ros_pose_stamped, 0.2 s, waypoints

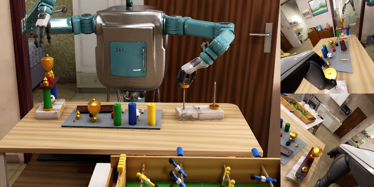R 462 -329 317, 0 0 -100, 100 0 0, 96, tips 15 -12 123, 21 106 124, 4 106 125. L 511 332 157, -32 -28 -90, -66 75 0, 25, tips 15 -17 125, 15 -69 125, 6 -45 63. Base. Camera 2275 473 617, -94 -18 -27, -19 98 -1
right_pose: {position: {x: 0.4621, y: -0.3287, z: 0.3167}, orientation: {x: 0.707, y: 0.707, z: 0.000, w: 0.000}}
right_gripper: {position: 0.0960}
right_thumb: {thumb_x: 0.0150, thumb_y: -0.0120, thumb_z: 0.1231}
right_index: {index_x: 0.0212, index_y: 0.1056, index_z: 0.1243}
right_middle: {middle_x: 0.0040, middle_y: 0.1063, middle_z: 0.1253}
left_pose: {position: {x: 0.5110, y: 0.3324, z: 0.1574}, orientation: {x: 0.347, y: -0.912, z: 0.077, w: 0.206}}
left_gripper: {position: 0.0247}
left_thumb: {thumb_x: 0.0152, thumb_y: -0.0175, thumb_z: 0.1246}
left_index: {index_x: 0.0149, index_y: -0.0694, index_z: 0.1253}
left_middle: {middle_x: 0.0064, middle_y: -0.0451, middle_z: 0.0626}
base: {forward: 0.0000, left: 0.0000, turn_left: 0.000}

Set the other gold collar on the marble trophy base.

left_pose: {position: {x: 0.5110, y: 0.3324, z: 0.1514}, orientation: {x: 0.347, y: -0.912, z: 0.077, w: 0.206}}
left_gripper: {position: 0.0096}
left_thumb: {thumb_x: 0.0154, thumb_y: -0.0273, thumb_z: 0.1235}
left_index: {index_x: 0.0159, index_y: -0.0602, index_z: 0.1234}
left_middle: {middle_x: 0.0065, middle_y: -0.0451, middle_z: 0.0625}
